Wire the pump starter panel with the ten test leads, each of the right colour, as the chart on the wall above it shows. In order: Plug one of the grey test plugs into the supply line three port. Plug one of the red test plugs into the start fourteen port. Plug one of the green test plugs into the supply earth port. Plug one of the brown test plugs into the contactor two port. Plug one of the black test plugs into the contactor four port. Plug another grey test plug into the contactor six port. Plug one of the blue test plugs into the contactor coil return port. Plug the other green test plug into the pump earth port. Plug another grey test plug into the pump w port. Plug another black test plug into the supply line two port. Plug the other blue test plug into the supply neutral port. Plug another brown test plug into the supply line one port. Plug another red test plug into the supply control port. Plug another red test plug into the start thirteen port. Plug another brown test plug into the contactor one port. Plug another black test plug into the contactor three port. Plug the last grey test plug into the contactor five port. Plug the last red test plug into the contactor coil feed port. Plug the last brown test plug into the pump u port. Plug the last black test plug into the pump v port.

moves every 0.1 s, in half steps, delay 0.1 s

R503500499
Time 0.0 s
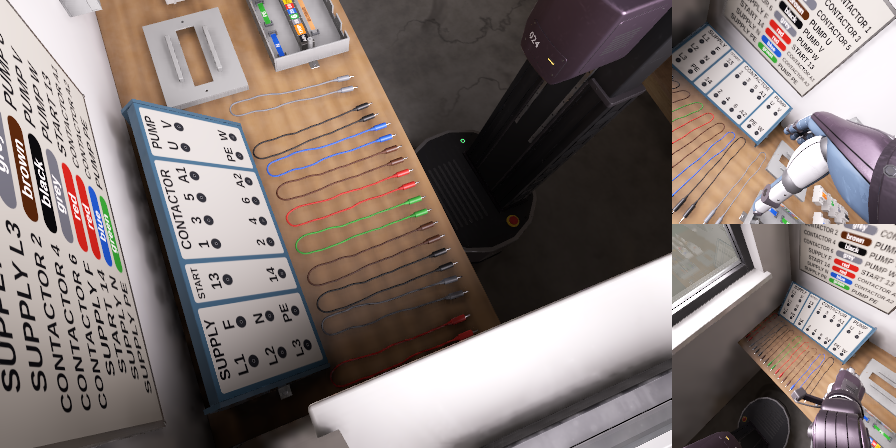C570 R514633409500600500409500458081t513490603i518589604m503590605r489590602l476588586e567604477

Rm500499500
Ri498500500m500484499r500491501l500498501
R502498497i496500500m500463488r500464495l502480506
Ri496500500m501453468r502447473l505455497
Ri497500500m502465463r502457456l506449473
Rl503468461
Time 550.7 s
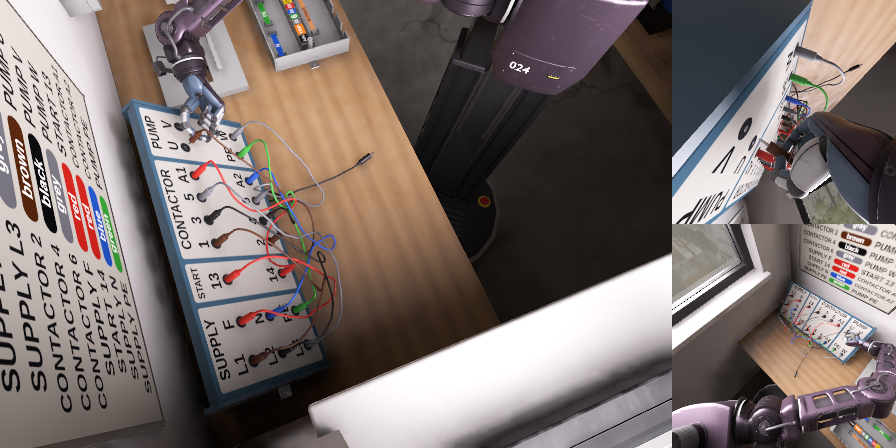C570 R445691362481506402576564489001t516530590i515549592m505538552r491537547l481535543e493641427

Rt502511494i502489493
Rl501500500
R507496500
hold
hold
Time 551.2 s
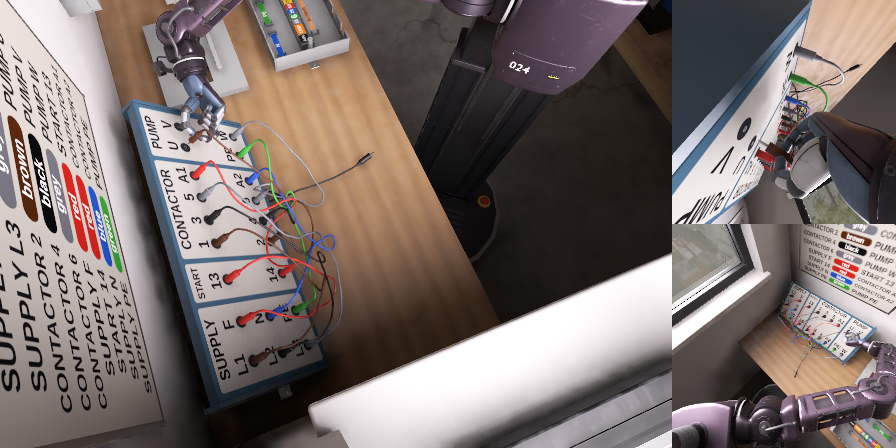C570 R445691362481506402576564489001t516530590i516549592m505538551r491537546l482536542e493641428

hold
hold
R502498497498500503500m500500501r500500501
R500498493494498506500
R499500490493496507500
R498502492496496507500
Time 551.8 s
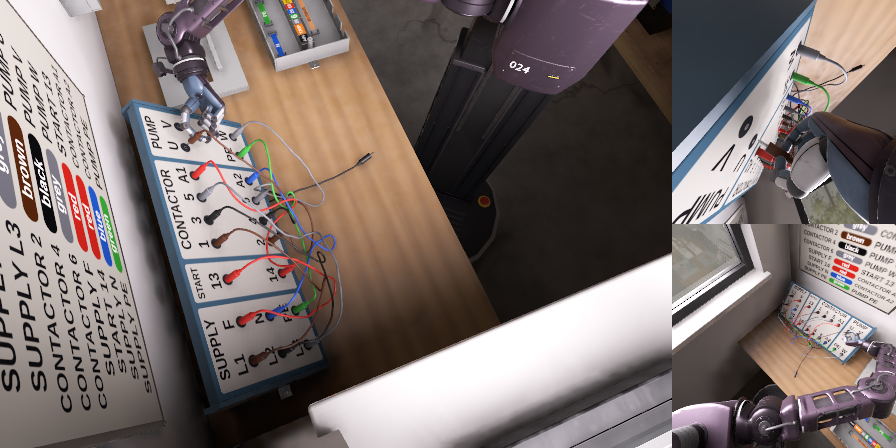C570 R445691362481503402574566488001t516530590i516549592m505538552r491537547l482536542e493641427

R499504494
R499502497499500502500
R501500498
R501500498
R501502498
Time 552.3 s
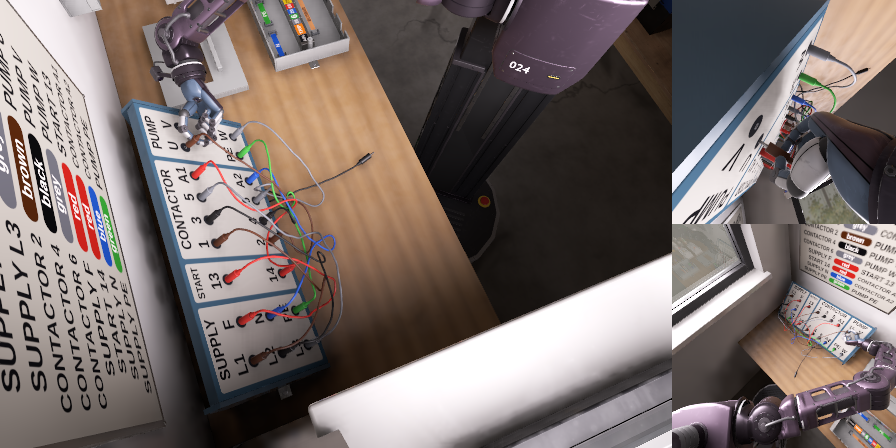C570 R444692360482501402573568487001t516530590i516549592m505538552r491537547l482536542e492640422

R498502499
R498502499t502513493i502487492
R504498498t503516490i503484489
hold
hold
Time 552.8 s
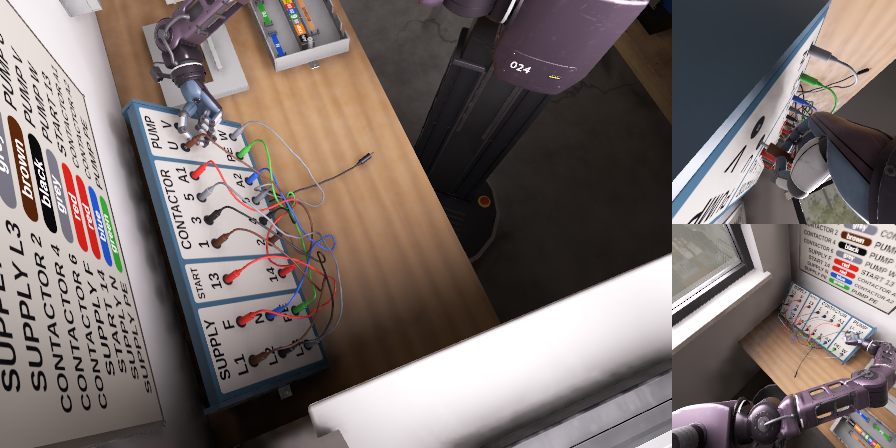C570 R444692360482501402573568487001t515530590i515549592m505538552r491537547l482536542e492641421

R504498501
hold
hold
R501502498506506499500t503520487i504481486
R498504499511512498500t504523484i505479483
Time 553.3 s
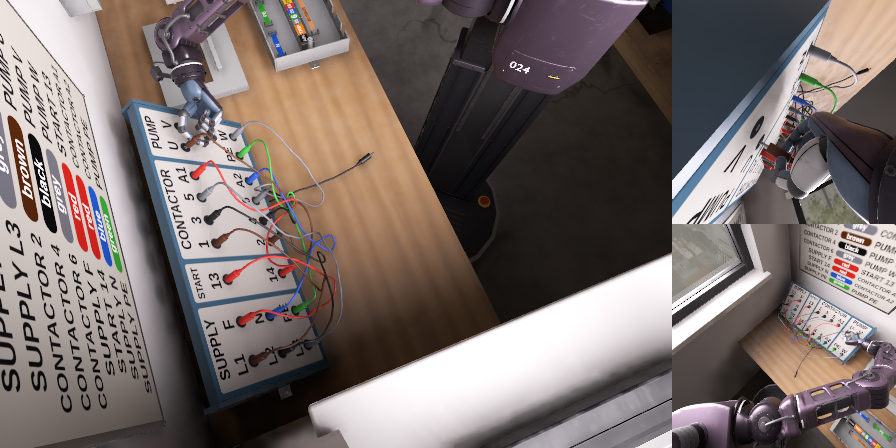C570 R444692360481502402573568487001t515530590i515549592m505538552r491537547l482536542e492640422

R499504502515514496500t505525481i506477480
R498504503515514496500t505526480i506476479
R493506500514512497500t506526480
R487508498510508499500
R482508498
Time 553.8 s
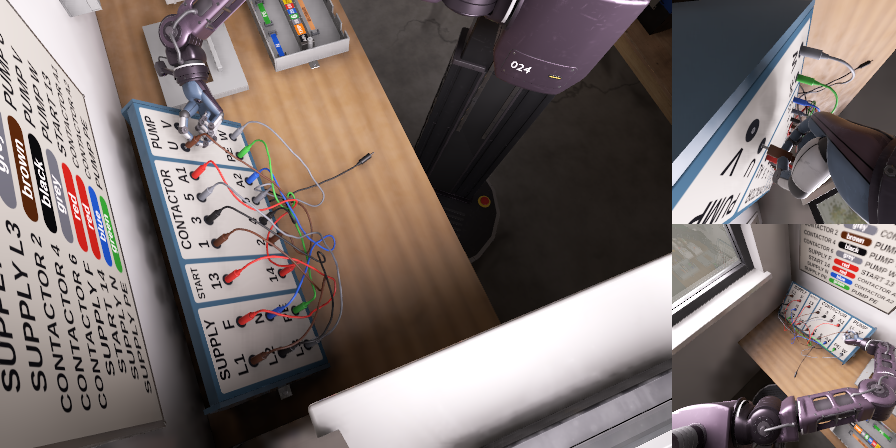C570 R443693360472512405573567487000t513531590i515549592m505538552r491537547l482536542e493641428

R481510497503504499500
R479512496504504501500e494502472
R474516495506504499500t506524481e495504471
R470518495506504499500
R471516493503504499500
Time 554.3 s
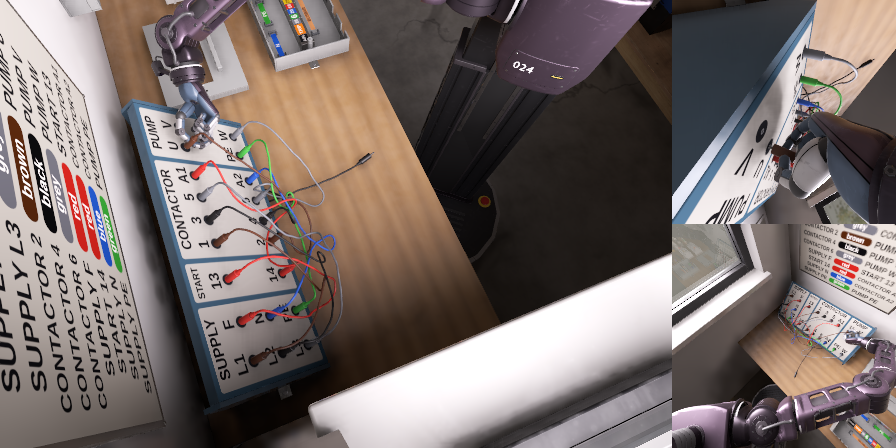C570 R440695360470515406573567488000t512534588i515553592m505538552r491537547l482536542e492641421

R477512495t507522483i507472478
R486508496
R498504499499500502500
R512500501496498502500
R514498500
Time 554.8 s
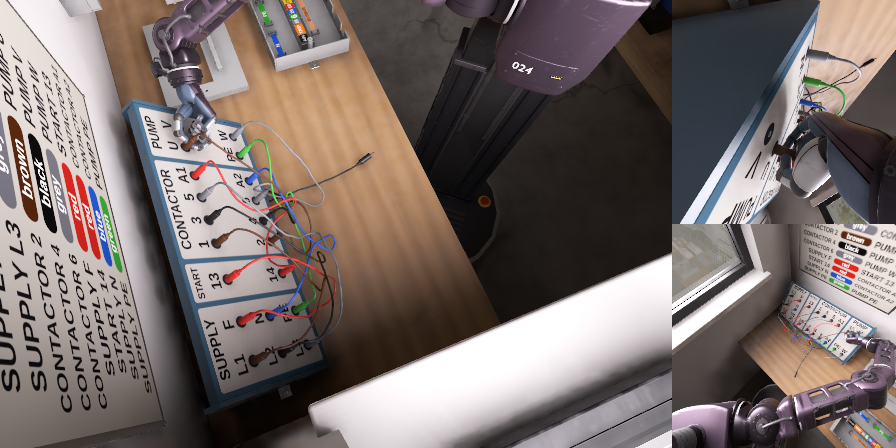C570 R439695360470515406573567487000t512534588i515553592m505538552r491537547l482536542e492641421

hold
hold
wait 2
R506496499
hold
hold
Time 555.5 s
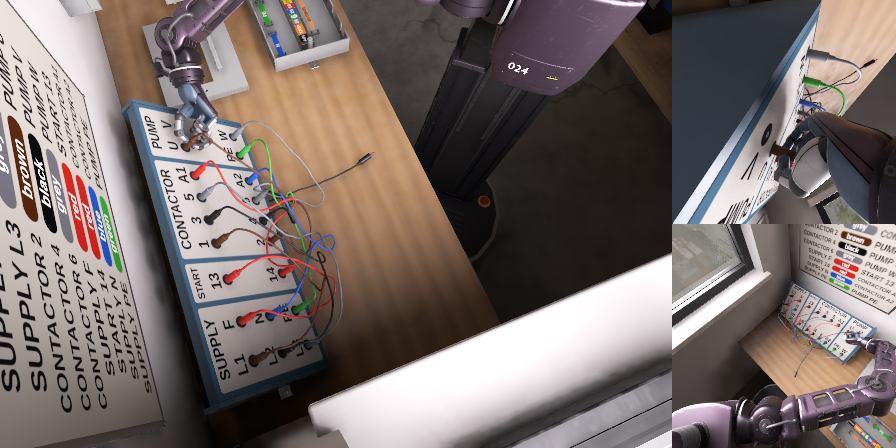C570 R440695360470513405573567487000t513533589i515552592m505538552r491537547l482536542e493641426

hold
hold
R506496499
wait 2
Rt504517488i505478486
Rt501505497i501493497
Rt500499500i500501500
Rt500497500i500504500
